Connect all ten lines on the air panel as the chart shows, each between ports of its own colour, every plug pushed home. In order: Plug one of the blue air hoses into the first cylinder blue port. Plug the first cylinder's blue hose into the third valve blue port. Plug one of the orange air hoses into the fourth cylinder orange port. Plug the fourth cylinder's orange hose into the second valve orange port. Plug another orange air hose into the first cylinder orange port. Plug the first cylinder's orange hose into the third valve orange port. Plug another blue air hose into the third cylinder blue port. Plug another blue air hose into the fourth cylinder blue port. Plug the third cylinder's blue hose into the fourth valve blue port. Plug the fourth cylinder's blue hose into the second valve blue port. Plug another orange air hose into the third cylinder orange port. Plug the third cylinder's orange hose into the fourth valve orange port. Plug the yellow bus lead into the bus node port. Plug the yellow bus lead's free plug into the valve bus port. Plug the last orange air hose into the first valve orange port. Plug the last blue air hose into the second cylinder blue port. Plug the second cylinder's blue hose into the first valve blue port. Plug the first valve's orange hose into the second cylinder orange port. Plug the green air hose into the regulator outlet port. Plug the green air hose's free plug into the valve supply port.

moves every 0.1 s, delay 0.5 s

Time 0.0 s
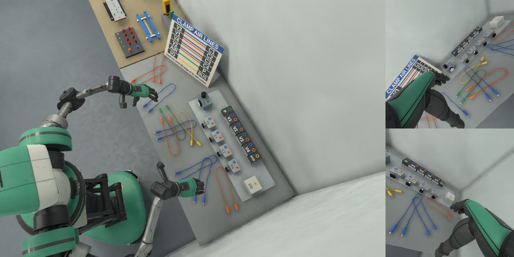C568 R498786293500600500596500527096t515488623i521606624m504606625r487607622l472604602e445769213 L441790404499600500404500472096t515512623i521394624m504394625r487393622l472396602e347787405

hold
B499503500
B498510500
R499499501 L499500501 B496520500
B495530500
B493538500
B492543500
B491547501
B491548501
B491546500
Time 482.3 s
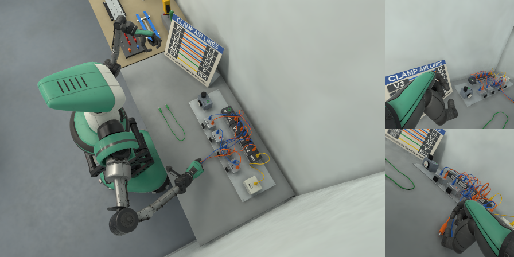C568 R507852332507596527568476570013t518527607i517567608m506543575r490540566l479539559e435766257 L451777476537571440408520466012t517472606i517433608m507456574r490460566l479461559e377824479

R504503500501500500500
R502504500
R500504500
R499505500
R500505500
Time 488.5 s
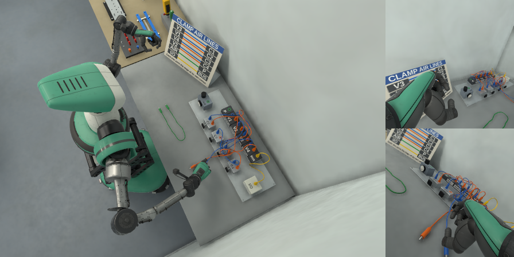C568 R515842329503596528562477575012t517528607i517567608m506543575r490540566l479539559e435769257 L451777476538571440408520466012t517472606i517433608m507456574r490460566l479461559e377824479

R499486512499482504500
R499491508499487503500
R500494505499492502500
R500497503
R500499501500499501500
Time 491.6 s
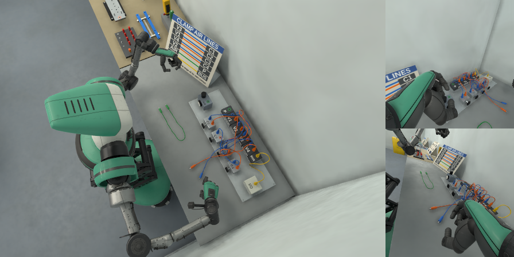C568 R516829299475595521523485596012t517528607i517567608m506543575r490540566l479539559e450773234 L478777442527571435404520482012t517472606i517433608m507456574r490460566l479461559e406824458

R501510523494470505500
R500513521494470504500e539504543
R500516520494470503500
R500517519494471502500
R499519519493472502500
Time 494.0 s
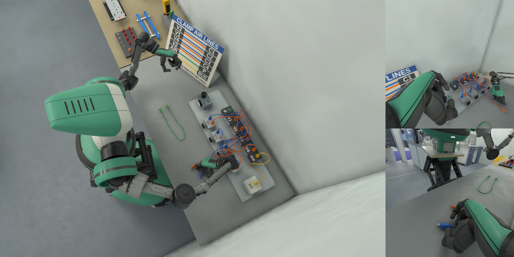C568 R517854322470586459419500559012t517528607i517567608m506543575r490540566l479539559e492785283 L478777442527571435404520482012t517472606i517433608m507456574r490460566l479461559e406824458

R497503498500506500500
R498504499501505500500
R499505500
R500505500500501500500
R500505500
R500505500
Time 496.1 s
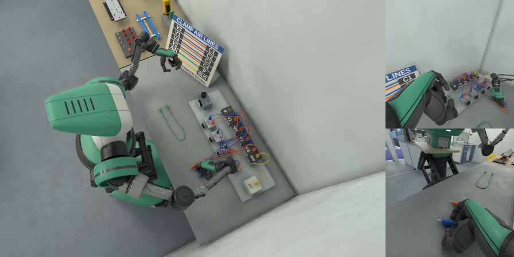C568 R516859321468587462425500566013t517527607i517567608m506543575r490540566l479539560e491788281 L478777442527571435404520482012t517472606i517433608m507456574r490460566l479461559e406824458

Rt500501500i501495500
Rt500501500i501495500
Rt500502500i500495500
Rt500500499i500498499
Rt501507496i501492495m500501498r500500498l500501498
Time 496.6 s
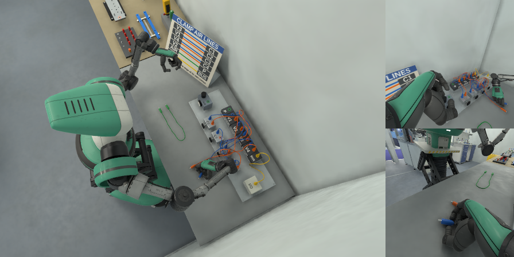C568 R516859321468587462425500566006t517532607i518563608m506543575r490540566l479539560e491788281 L478777442527571435404520482012t517472606i517433608m507456574r490460566l479461559e406824458

Rt502515492i503486491m501500497r500500497l501500497
R500501500t502517491i503484490m500500497r500500497l501500497
Rt501512494i502489494m500500497r500500497l501500497
R500501500t500507497i501493497m500500497r500500497
R500501499t500509496i501492496m500500497r500500497l500500498
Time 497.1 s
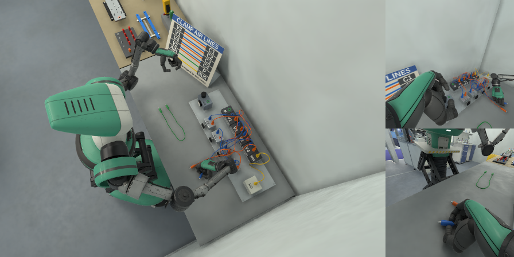C568 R516859321468587462425500566003t517533607i518558609m506543575r490540566l479539560e491788281 L478777442527571435404520482012t517472606i517433608m507456574r490460566l479461559e406824458

Rt501511495i502490495m500500497r500500497l500500498
Rt501513493i502488493m500500497l500500498
Rt501515492i503486492m500500497r500501497l500501498
Rt502517491i502485491m500500497l500501498
Rt502518490i501484490
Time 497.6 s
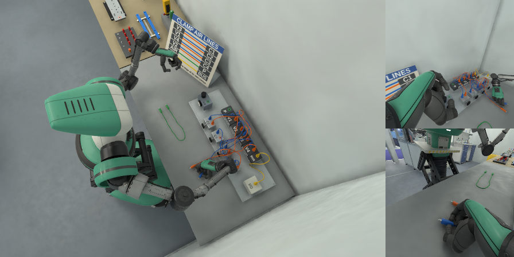C568 R516859321468587462425500566001t518534606i519556607m506543570r490540562l479539556e491788281 L478777442527571435404520482012t517472606i517433608m507456574r490460566l479461559e406824458

Ri503484490m500501498r499501499l500501499
hold
R500499500m500501499r500501499l500501499
R500497500
R500492500r500501499
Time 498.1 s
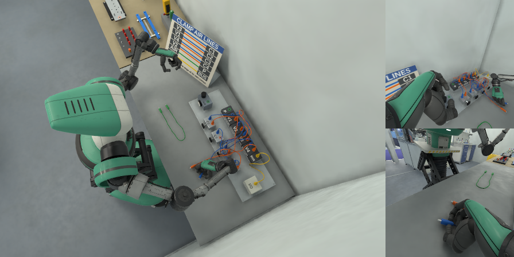C568 R516859321468587462425500566000t518535606i519556607m506543565r490541558l479540553e491788281 L478777442527571435404520482012t517472606i517433608m507456574r490460566l479461559e406824458

R501484502501501499500t501513493i503488493m500501499l500501499
R503474507504502496500t500508496i501492496r499501499
R507465514508504492500
R511458522512506489500i502491496
R515455531516509485500t501510495i502491495m500500501e495479481
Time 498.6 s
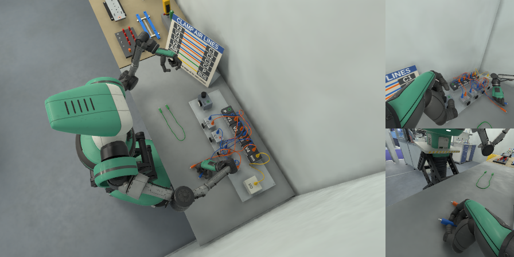C568 R516858321467587462425500566000t518535606i519556607m506545563r490542556l478541551e491788281 L478777442527571435404520482012t517472606i517433608m507456574r490460566l479461559e406824458

R518454537518510481500t501512494i502489494l501500501
R519455542519511479500t501513493i502487492
R520458544519511478500t502515491i503486491
R521460546518511477500t502517490i503484490
R522464548517511476500t502518489i503483489e498490496
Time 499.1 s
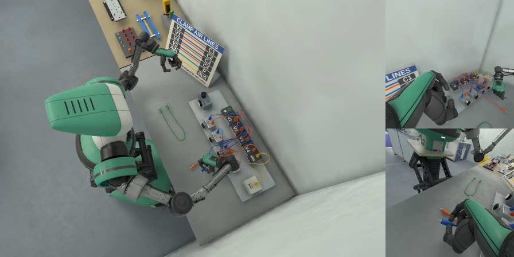C568 R520842329477595476429501571002t518534606i519556608m506546562r489543555l478542550e490782274 L478777442527571435404520482012t517472606i517433608m507456574r490460566l479461559e406824458

R523471550516511475500e500492500
R524479553515511474500i503484489e503496506
R526489557514511473500e507499515
R527496559513511473500
R527501559512511473500
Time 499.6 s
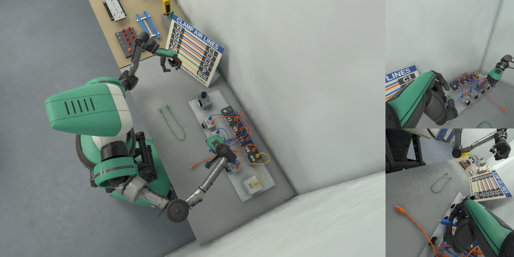C568 R532820353515598509445501583001t518535606i519556608m506546563r489543555l478542551e488774268 L478777442527571435404520482012t517472606i517433608m507456574r490460566l479461559e406824458

R525505557511510473500e513500536
R522509551509508475500
R518514545507507478500e506535536
R518519538506507480500e499557535
R519527530505506483500e493561533
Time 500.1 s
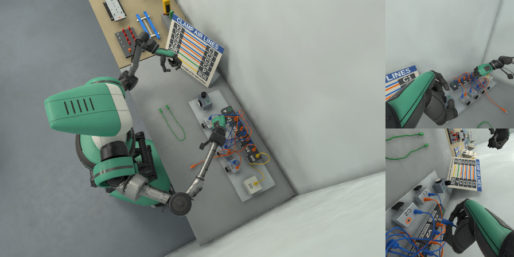C568 R547811381559577523463501593001t518535606i519556608m506546563r489543555l478542551e491772274 L478777442527571435404520482012t517472606i517433608m507456574r490460566l479461559e405824457

R518531520504505488500e491548528
R514529511502503493500
R511522505
R507515502500500498500
R503508501t501513493i503487492m500500499
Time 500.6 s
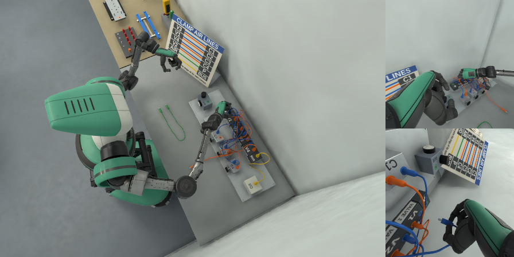C568 R560817405587546520477500597001t518535606i519556608m506546563r489543555l478542551e495783293 L478777442527571435404520482012t517472606i517433608m507456574r490460566l479461559e405824458

Rt500509496i502491495l500500499
R500501500t500508497i502492496
Rt500508496
hold
hold
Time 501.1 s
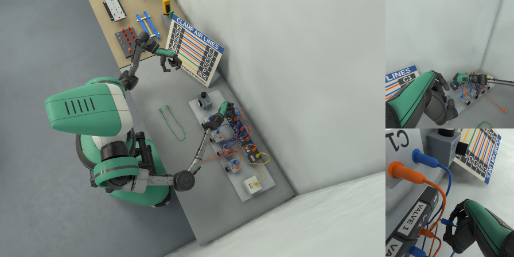C568 R566827410591538518480500598001t518535606i519556608m506546563r489543555l478542551e492797302 L478777442527571435404520482012t517472606i517433608m507456574r490460566l479461559e406824458

hold
hold
hold
R500500501502500499500
R500502501504500499500
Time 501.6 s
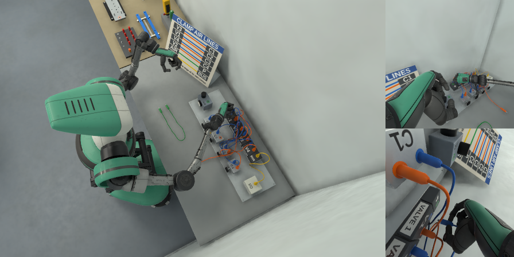C568 R566828410591537518480500598002t518534607i520556608m506546562r489543555l478542550e491798303 L478777442527571435404520482012t517472606i517433608m507456574r490460566l479461559e406824458

R500504500506500498500
R501504499507501497500
R501505499507501497500t501510495i501491494m500500501l501499501
R501505499507500498500t500509496i500492495
R501505499505500498500t501509496
R500505499
R500505500
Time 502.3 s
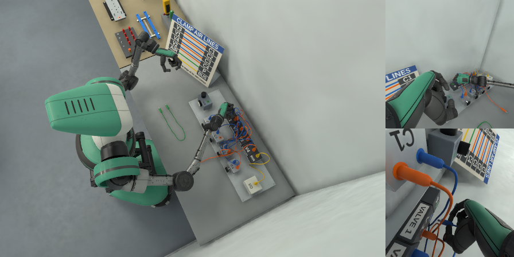C568 R566829410591535520480495598002t518534607i520556608m506546562r489543555l478542550e490802303 L478777442527571435404520482012t517472606i517433608m507456574r490460566l479461559e406824458

R500505500
R500505500
R500504499
R500504500
R500505500
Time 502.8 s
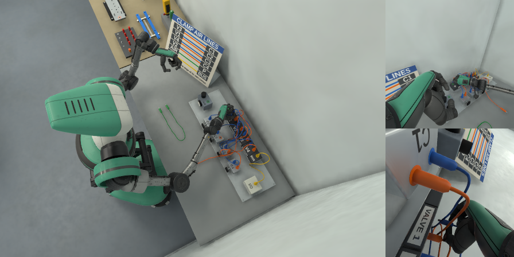C568 R566832410593530523480487597002t518534607i519556608m506546563r489543555l478541551e485811303 L478777442527571435404520482012t517472606i517433608m507456574r490460566l479461559e406824458

R500507500t501510495i502491495
R500508500t501512494i502489494
R500509500t502513493i502487493
R501511500t503515492i503486491
R501512499t504516491i503484490
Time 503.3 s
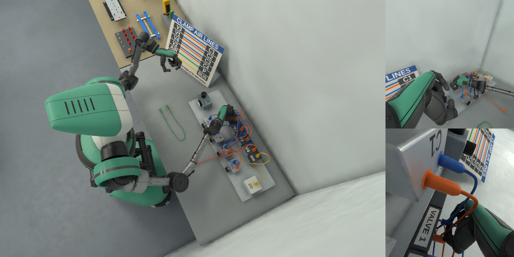C568 R567834410593530523480487597002t518534606i519556608m506546563r489543555l478541551e484812304 L478777442527571435404520482012t517472606i517433608m507456574r490460566l479461559e406824458

R501510499t505518490i501483489
R501510499i503483489
R501511499
R501513499
R501514499
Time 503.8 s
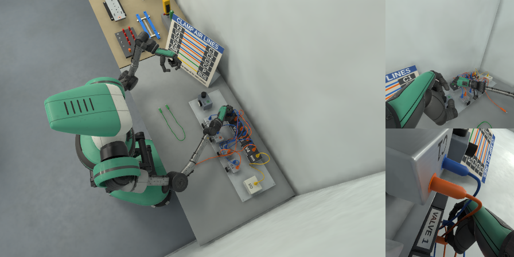C568 R566835410593529523480487597001t514535606i521556608m506546563r489543555l478541551e483814305 L478777442527571435404520482012t517472606i517433608m507456574r490460566l479461559e406824458

R502501501500500500500
R501500500
R501501500500500500500
hold
hold
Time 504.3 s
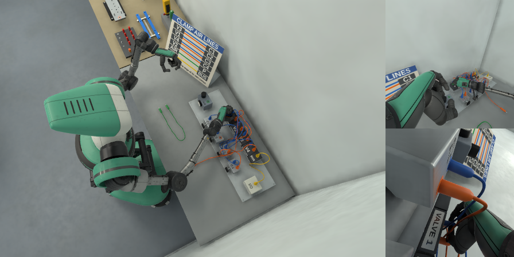C568 R566837410593529523480486597000t512536605i519556608m506546563r489543555l478541551e482815306 L477777442527571435404520482012t517472606i517433608m507456574r490460566l479461559e406824458

hold
R500502499
R500502499499500501500t506514493i503486492
Rt506511495i502489494
R500501500497500502500t506509496i502491495
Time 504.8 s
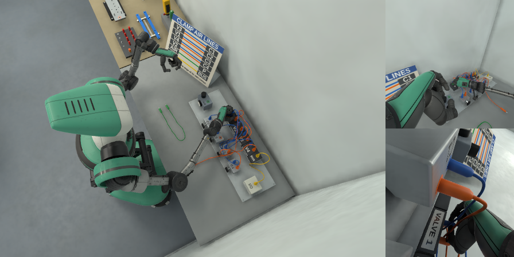C568 R566836410593529523480486597000t513536606i519556608m506546563r489543555l478541551e482814305 L478777442527571435404520482012t517472606i517433608m507456574r490460566l479461559e406824458

R500502500496500503500t505507497i501492496
R501502500495500504500t505506497i502493496
R501502500494500505500t504506498i501494497
R501502500494500505500t504505498
R500502499494500505500
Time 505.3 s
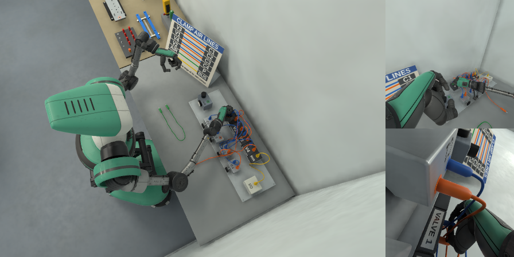C568 R566836410593530523480487597000t513535606i519556608m506546563r489543555l478541551e483814305 L478777442527571435404520482012t517472606i517433608m507456574r490460566l479461559e406824458

R500502499494500505500i501495497r500500501
R501502499494500504500t503505498m500499501l500500501
R501502499496500503500r500500501
Rt503504499i501495498m500499502r500500501l501500501
hold
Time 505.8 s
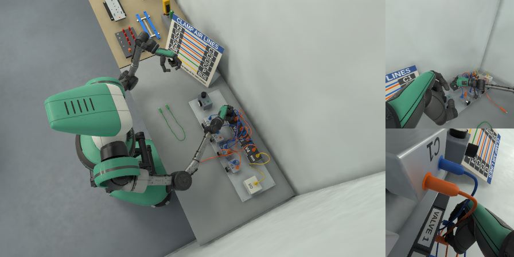C568 R566836410590538520481494598001t514534606i518556608m506546563r489543555l478541551e488804304 L478777442527571435404520482012t517472606i517433608m507456574r490460566l479461559e406824458

Rr500499501l501499501
Rm500500501
Rt502506497i501493496r500499501l500499501
Rt503513493i503487492m500500502r500500501l500500501
Rt504520488i505481487m500500501
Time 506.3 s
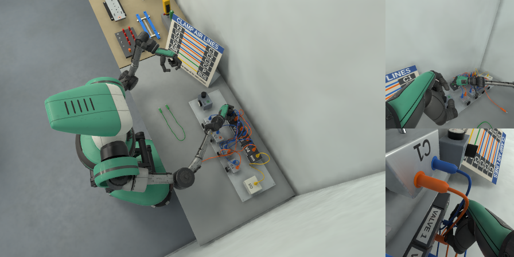C568 R566836410588544517481500598001t515534606i518557608m506544564r490543557l478541552e492797305 L478777442527571435404520482012t517472606i517433608m507456574r490460566l479461559e406824458

Rt504522486i505479485m500500499r500501499l500501499
Rm500501498r500501498
Rt504522486m500501498r500501498l500501498
Rm500501498r500501498
R500503499
R500504499
R500506500
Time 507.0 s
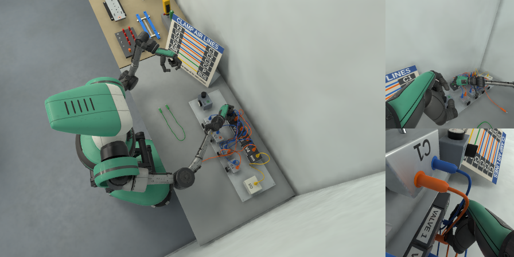C568 R566836409588544517481500598000t516535606i518556608m506544565r490542558l478541553e492797305 L478777442527571435404520482012t517472606i517433608m507456574r490460566l479461559e406824458

R500508500
R500510499
R500511499
R501512500
R500512500
R500513500
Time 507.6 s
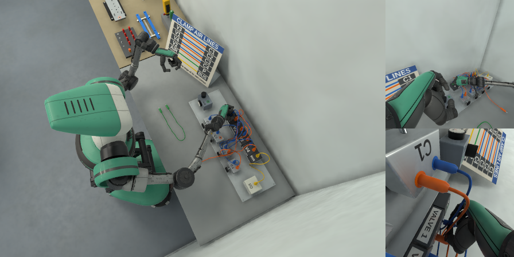C568 R566837409588544517481500598000t516536606i518557609m506545563r490543556l478542551e492797305 L478777442527571435404520482012t517472606i517433608m507456574r490460566l479461559e406824458

R501515500
R501516500
R501518500
R501501501
hold
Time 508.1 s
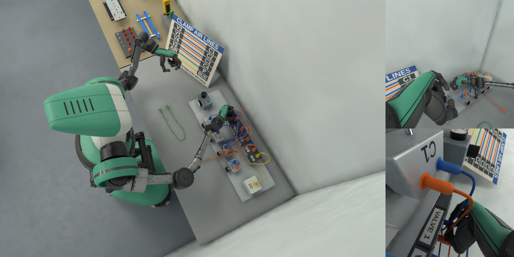C568 R566838409588544518481500598000t514536606i518557609m506545563r490543556l478542551e491798305 L477777442527571435404520482012t517472606i517433608m507456574r490460566l479461559e406824458

R502501501
hold
hold
hold
R500502500t506520488i504480486
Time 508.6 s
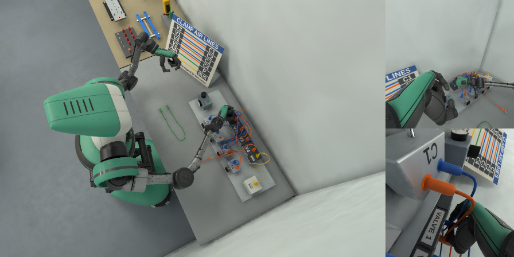C568 R566838409588545517481500598000t514536606i518556609m506545563r490543556l478542551e491798306 L478777442527571435404520482012t517472606i517433608m507456574r490460566l479461559e405825458

Rt505511494i502490492m500499504r500498503l501498502
Rt504498500i500504498m500498507r500498507l501498506
Rt503493500i499510499m500499509r500498506l501498507
Rt504491501i499511500
Rt502491502m500500504r500500502
Ri500502500m500500502r500500502l500500502
Rt501496501i500499500r500500502
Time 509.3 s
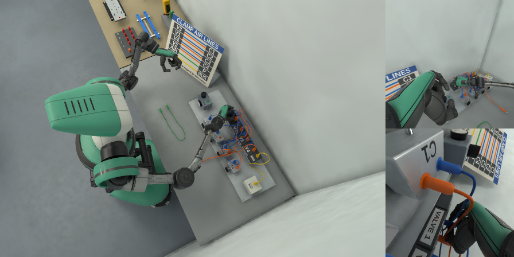C568 R566838409588544517481500598000t514535606i518556609m506545564r490543557l478541552e491798305 L478777442527571435404520482012t517472606i517433608m507456574r490460566l479461559e406824458

R500499499t500498501r500500502
R499497499
R498492499t499500500
R495487499t499501500
R489482498t499503499
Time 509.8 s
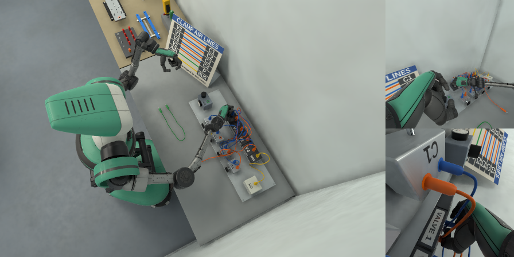C568 R566839410588544517481500598015t518526607i517568608m506544574r490541564l479539559e491798305 L478777442527571435404520482012t517472606i517433608m507456574r490460566l479461559e406824458

R482477496
R477471492499499503500
R474467487498498507500
R473465479497497512500
R473466469495496519500
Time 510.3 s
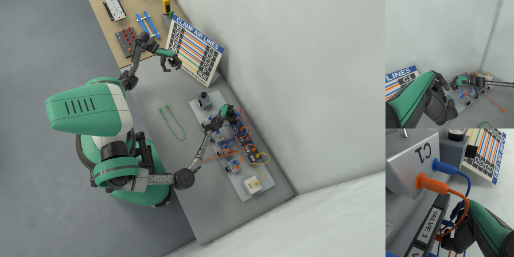C568 R565836409588544517481500598016t518525607i517567608m506544574r490541566l478539560e492797304 L478777442527571435404520482012t517472606i517433608m507456574r490460566l479461559e406824458

R473469460493495524500
R472476454492495527500
R470486450492494529500
R469496449491493530500
R470507450490493529500
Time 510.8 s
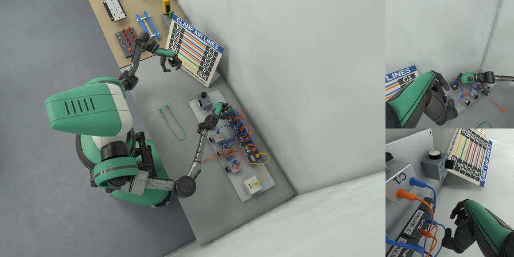C568 R553821404583552518478500598013t517527606i517567608m506544574r490541566l478539560e494787292 L478777442527571435404520482012t517472606i517433608m507456574r490460566l479461559e406824458

R473519452489494529500
R475527454489494529500
R475532456488494528500
R475533456488494528500 L500500500
R475530455487494527500
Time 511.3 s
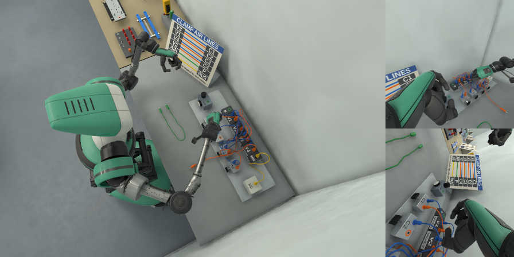C568 R537812380550585516468501595013t517527606i517567608m506544574r490541566l478539560e491772274 L478777442527571435404520482012t517472606i517433608m507456574r490460566l479461559e406824458

R475528456486493527500e499507500
R475529458486493526500
R479533463487495523500
R483537472489496518500
R489537481492497513500
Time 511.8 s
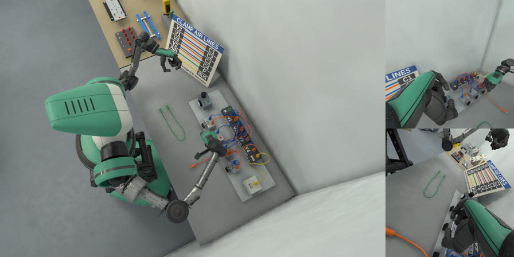C568 R521827356502600500457501590013t517527606i517567608m506544574r490541566l478539560e487777267 L478777442527571435404520482012t517472606i517433608m507456574r490460566l479461559e406824458

R494532490495498507500
R497524496497499503500
R499516499e502503505
R500508500500500500500
hold
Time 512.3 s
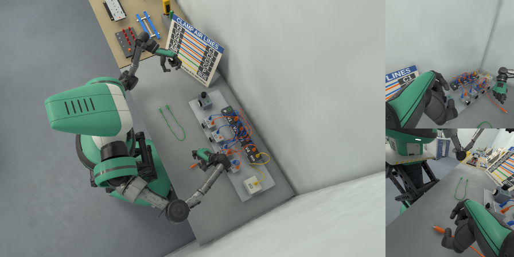C568 R508843335463590478448500586013t517527606i517567608m506544574r490541566l478539560e487783268 L478777442527571435404520482012t517472606i517433608m507456574r490460566l479461559e406825458

R500500500
hold
hold
hold
R499501502500501500500
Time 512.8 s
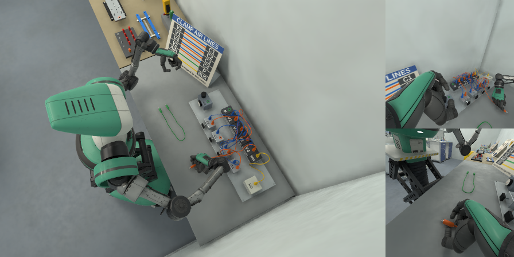C568 R506854332458586473447501585013t517527606i517567608m506544574r490541566l478539560e488787271 L478778442527571435404520482012t517472606i517433608m507456574r490460566l479461559e406825458

R499501503500502500500
R498501504500502500500
R498501504501502500500
R498501504501503500500
R499502503
R499504502
R499506501
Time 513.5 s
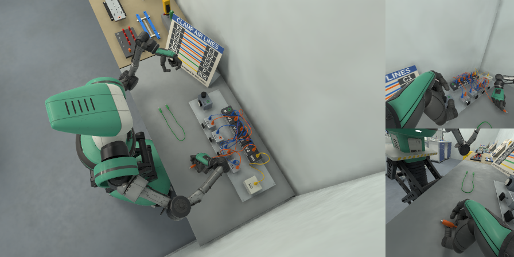C568 R506854333457586474448500585013t517527606i517567608m506544574r490541566l478539560e487788271 L478778442527571435404520482012t517472606i517433608m507456574r490460566l479461559e406825458

R500506500
R500505499
R500505500
R500505500
R500506500
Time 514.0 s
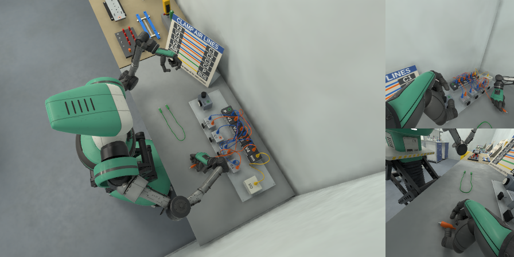C568 R505856335456587476451500587013t517527606i517567608m506544574r490541566l478539560e487788271 L478778442527571435404520482012t517472606i517433608m507456574r490460566l479461559e406825458

R499506500
R499499500
hold
hold
hold
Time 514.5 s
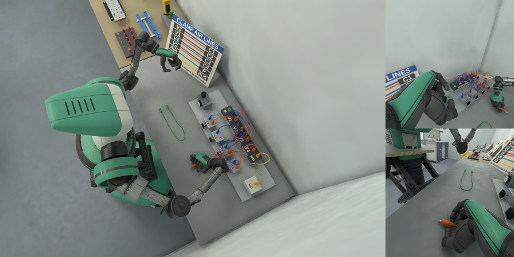C568 R505859335456587476451500587013t517527606i517567608m506544574r490541566l478539560e487790272 L478778442527571435404520482012t517472606i517433608m507456574r490460566l479461559e406825458

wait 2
Rt500502500i500497500
Rt500504500i500495500
hold
Rt500503500i500495500
Rt500502500i500495500
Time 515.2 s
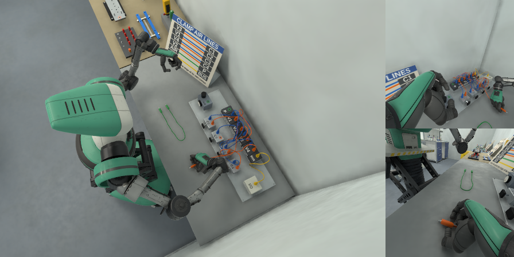C568 R505859335457587476451500587013t517527606i517566608m506544574r490541566l478539560e487790272 L478777442527571435404520482012t517472606i517433608m507456574r490460566l479461559e406825458

Rt500502500i500495500
Rt500503500i501495500
Rt500501500i500499500
Rt501507496i502492495m500500499r500500499l500500498
R500501499t502515491i503485490m500500497r500500497l501500497
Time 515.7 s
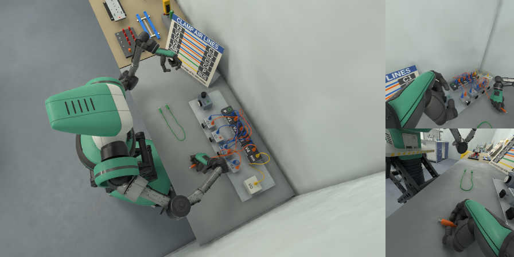C568 R505859335457587476451500587006t517531606i518561608m506544574r490541566l478539560e487790272 L478778442527571435404520482012t517472606i517433608m507456574r490460566l479461559e406825458

Rt503522487i505479486
R500501500i504480486m500500497r500500497l501501497
R500501500m500500497r500500497
Rm500500497l500500498
Rm500500497r500500497l500500498
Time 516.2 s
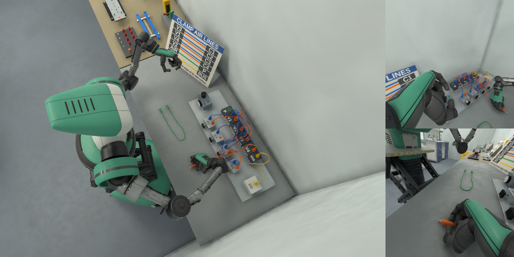C568 R505859335457587476451500587001t518534606i519556608m506544573r490541565l478539559e487790272 L478778442527571435404520482012t517472606i517433608m507456574r490460566l479461559e406825458

Rm500500497l500500498
hold
Rm500500497r500501498l500501498
hold
R500499500
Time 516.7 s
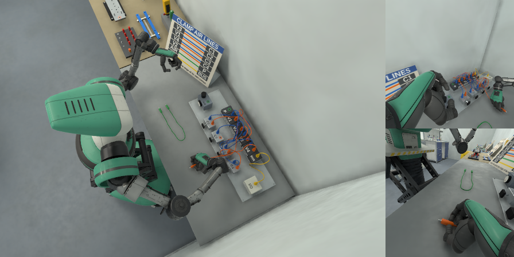C568 R505859335457587476451500587000t518535606i519556608m507544568r490541561l479540555e487790272 L478777442527571435404520482012t517472606i517433608m507456574r490460566l479461559e406825458

R500497500m500501498r499501498l500501499
R500494501
R502485502500500499500t502516491i504483489l500501499
R505476503501500497500t502512494i503487492m500501498r500501499l500501499
R510467506504499493500t501509495i502490494m500501499
R515461508507497489500
R520455510509496485500m500500501e500478492
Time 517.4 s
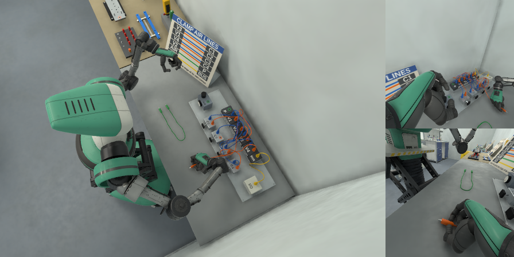C568 R506858335457587476451500587000t518535606i519556608m507544563r490542557l478541552e487790272 L478778442527571435404520482012t517472606i517433608m507456574r490460566l479461559e406825458

R524452511511496483500
R525451513512496482500
R525452512512496482500t501511494i502489493l501499500
R526453512513496482500i502488493
R526453512513495482500e499485497
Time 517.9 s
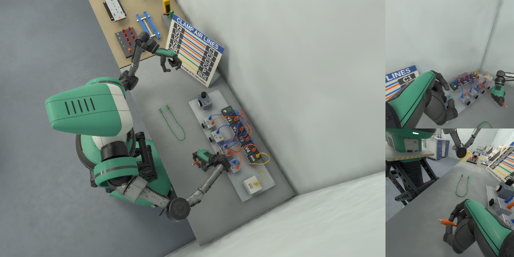C568 R510845337466592480449500586001t518535606i518556608m507546561r490543555l478543550e487785269 L478777442527571435404520482012t517472606i517433608m507456574r490460566l479461559e406825458

R526453512514495482500t501512494i501487492e499485498
R526453512514496482500t502513493
R525454511514496482500t503510494i497490493
R524457512514496482500i500490494
R522467513515496482500t503511494
